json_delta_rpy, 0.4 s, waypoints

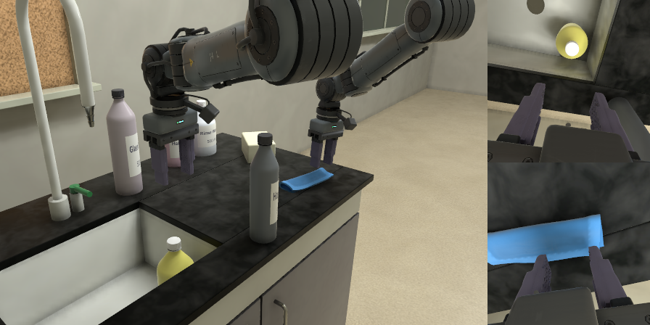R 244 -333 60, 2 9 -100, -18 -98 -9, 46. L 296 162 179, 0 0 -100, 0 -100 0, 55. Base. Camera -273 632 503, 59 -71 -39, -77 -64 0

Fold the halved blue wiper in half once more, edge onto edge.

{"right": {"position": {"x": 0.2, "y": -30.9, "z": -36.7}, "rotation": {"roll": 2.9, "pitch": -0.5, "yaw": -0.5}}, "left": {"position": {"x": -0.2, "y": -0.1, "z": 0.1}, "rotation": {"roll": 0.1, "pitch": 0.0, "yaw": 0.0}}, "base": {"forward": 0.1, "left": -0.1, "turn_left": 0.0}}
